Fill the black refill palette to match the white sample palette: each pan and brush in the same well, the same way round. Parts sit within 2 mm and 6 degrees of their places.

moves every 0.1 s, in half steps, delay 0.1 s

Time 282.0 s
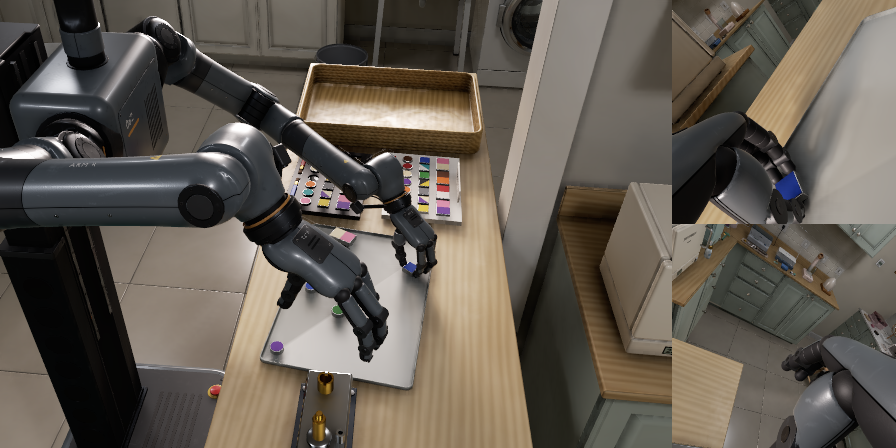C539 R504645389500600500592500460096t517487622i529606623m506607625r482607621e394611399 L549753525504600497427505568026t517476624i525434625m506434625r487460567e459695597

Lt501492498i500503499
L500502500m500504499r500500497
L500488500t500493499r500500497
L499472503r500500497
L493452517500498500500r500500497
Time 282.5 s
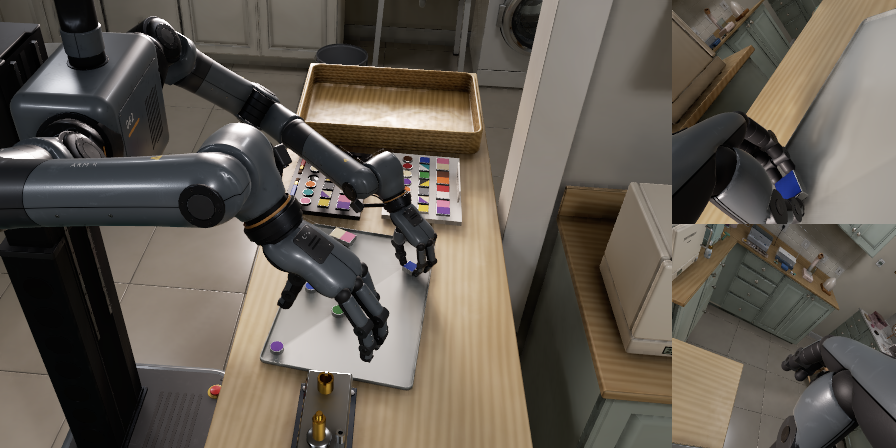C539 R504645389500600500592500460096t517487622i529606623m506607625r482607621e394611399 L549751525504600497427505568024t517475623i525434624m506434625r487460562e459695597

L486440537500494500500
L474450569499488503500
L463470598499486503500r500499498
L459486612499484503500
L457496613499484503500e435478577
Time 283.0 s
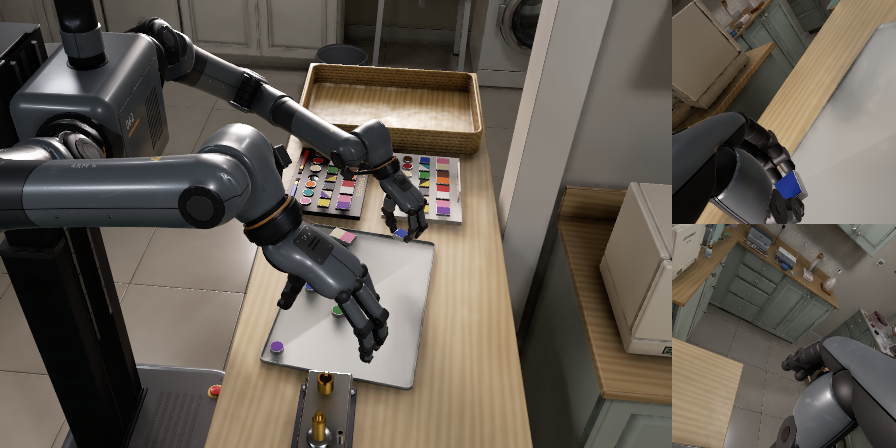C539 R504645389500600500592500460096t517487622i529606623m506607625r482607621e394611399 L542740543503600497421504561024t517475623i525434624m506434625r487459559e452692611

L457500613499484503500
L455502614500482504500
L457502613500482504500
L457500613500484504500
L457500613499484503500
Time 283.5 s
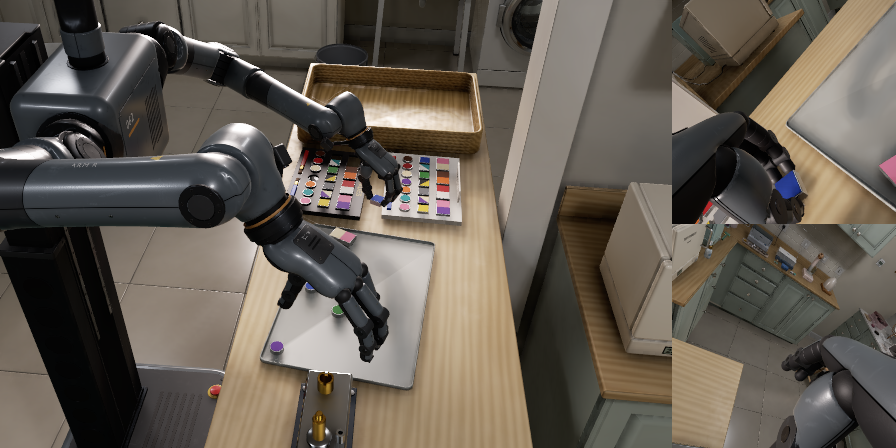C539 R504645389500600500592500460096t517487622i529606623m506607625r482607621e394611399 L530740574501600497412503548024t517475623i525434624m506434625r487459558e433685630

L457500613501482502500
L459500612502482504500
L458500610500484504500
L459502612499484503500
L459502612501484502500
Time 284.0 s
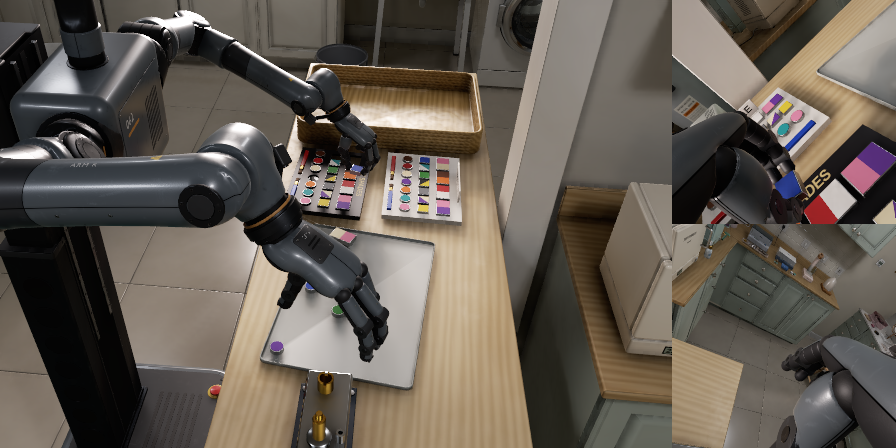C539 R504645389500600500592500460096t517487622i529606623m506607625r482607621e394611399 L518740605500600496406501533024t517475623i525434624m506434625r487459558e415670641

L457504613502484504500e465432515
L458510607500484504500
L467524589501486502500
L476538564501490502500
L487538535501494502500
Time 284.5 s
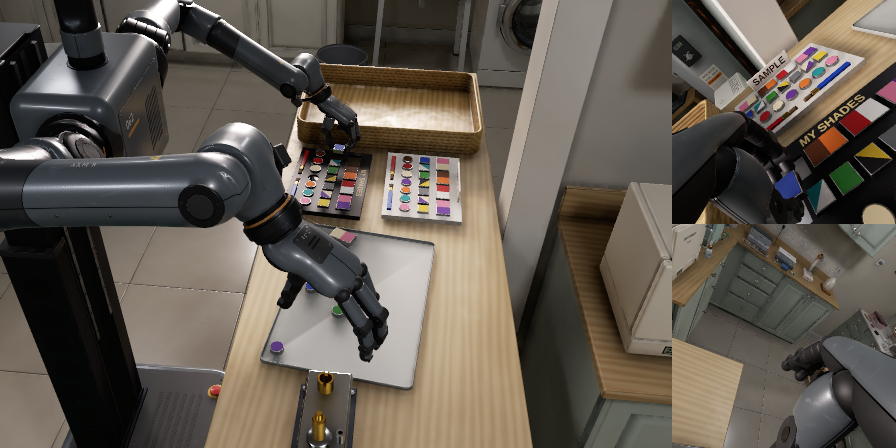C539 R504645389500600500592500460096t517487622i529606623m506607625r482607621e394611399 L508744632498600497402499519024t517475623i525434624m506434625r487459558e405656644

L497530511
L500518500
hold
hold
hold
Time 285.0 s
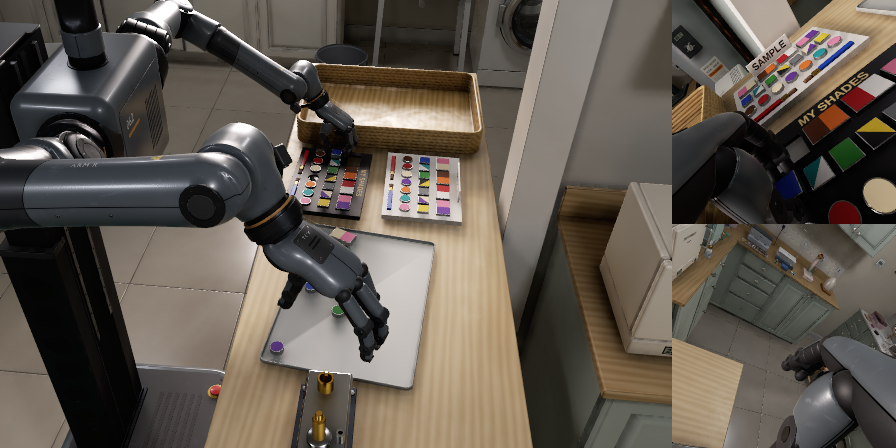C539 R504645389500600500592500460096t517487622i529606623m506607625r482607621e394611399 L507749635498600497402498517024t517475623i525434624m506434625r487459558e405660644

L499502503
L498504505
L499506503
L501506502
L504504503
L504502500t501495499i500502500m500503499r500499500
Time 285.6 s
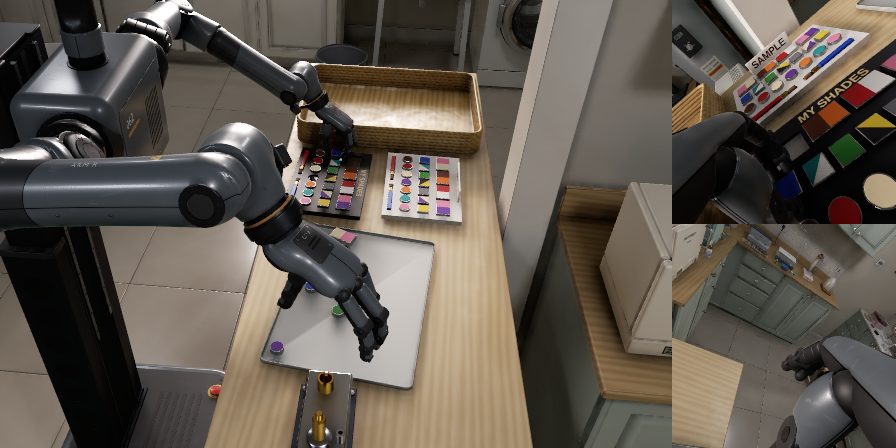C539 R504645389500600500592500460096t517487622i529606623m506607625r482607621e394611399 L507750635498600497402498517024t517475623i525434624m506434625r487459558e405660643

L502504499504500500500t500498500i500501500m500501500
L502504499507500501500t500501500i500499500m500499500r500501500
L500502500506500499500t500501500m500498500r500501500
Lt500502500i500498500m500497500
L500500500500500500500t500502500i500497500m500497500
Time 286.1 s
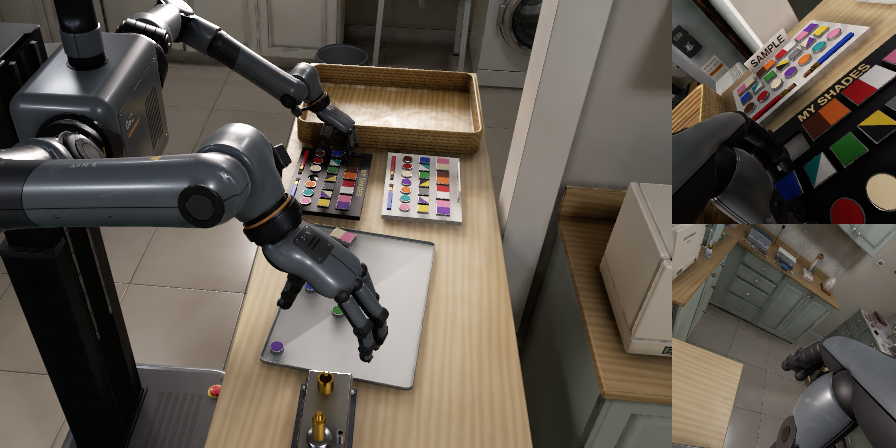C539 R504645389500600500592500460096t517487622i529606623m506607625r482607621e394611399 L507751635498600501402498517027t517476624i525433624m506433625r487459558e405662643

Lt500503500i500496500m500497500
Lt500501500i500496500m500498500
hold
Li500499500
L500498500
